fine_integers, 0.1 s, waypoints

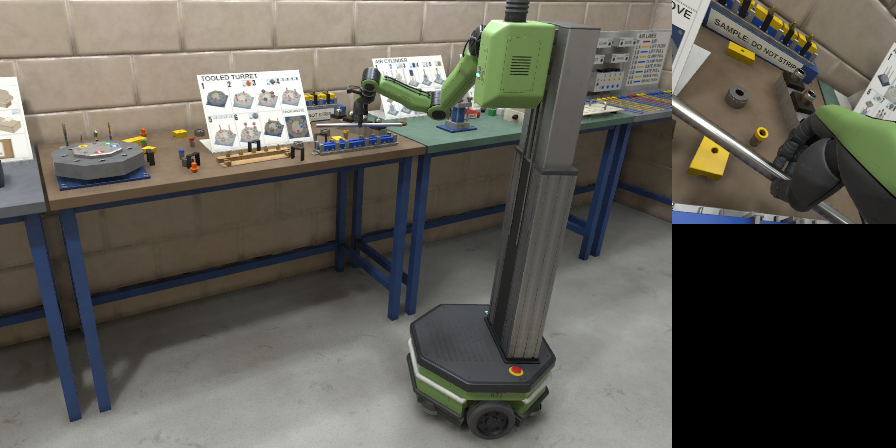R 459 -470 945, -1 -3 -100, 15 -99 3, 9, tips 15 36 123, 23 61 125, 5 60 125, -10 43 56. Base. Camera 602 1685 1472, -3 -91 -41, -100 2 3
45922,-47001,94523,30987,2344,-220,941,1534,3633,12307,2294,6100,12477,541,6048,12478,-1015,4331,5569,0,0,0

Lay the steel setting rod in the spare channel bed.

46217,-46125,95000,30914,3154,-206,0,1723,6448,11000,2110,4662,11933,502,4659,11823,-1012,4243,5564,-1,0,-2
